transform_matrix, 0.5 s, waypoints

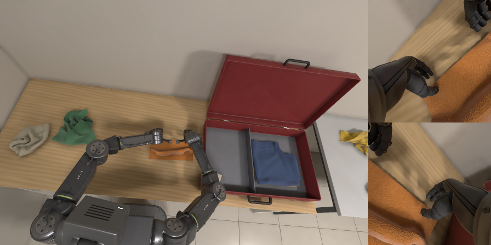R 592 -263 819, -14 -1 -99, 98 11 -14, 27, tips 13 19 104, 18 59 105, 4 59 105, -10 60 102, -23 62 92. L 580 -100 818, -14 0 -99, -99 0 14, 28, tips 13 -19 104, 18 -60 105, 3 -60 105, -11 -60 102, -23 -62 92. Base. Camera 125 -152 1965, 45 -7 -89, 7 -99 12
right matrix: -0.106 0.985 -0.139 0.592 0.994 0.105 -0.011 -0.263 0.003 -0.140 -0.990 0.819; gripper: 0.027; thumb: 0.013 0.019 0.104; index: 0.018 0.059 0.105; middle: 0.004 0.059 0.105; ring: -0.010 0.060 0.102; little: -0.023 0.062 0.092
left matrix: 0.003 -0.990 -0.140 0.580 -1.000 -0.004 0.003 -0.100 -0.003 0.140 -0.990 0.818; gripper: 0.028; thumb: 0.013 -0.019 0.104; index: 0.018 -0.060 0.105; middle: 0.003 -0.060 0.105; ring: -0.011 -0.060 0.102; little: -0.023 -0.062 0.092
base: 0.000 0.000 0.000

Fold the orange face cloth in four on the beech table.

right matrix: -0.106 0.985 -0.138 0.592 0.994 0.105 -0.012 -0.264 0.003 -0.138 -0.990 0.798; gripper: 0.028; index: 0.018 0.060 0.105; middle: 0.003 0.059 0.105; ring: -0.010 0.061 0.102
left matrix: 0.004 -0.991 -0.136 0.580 -1.000 -0.004 0.001 -0.100 -0.002 0.136 -0.991 0.796; thumb: 0.013 -0.019 0.105; index: 0.018 -0.060 0.106; little: -0.023 -0.063 0.092
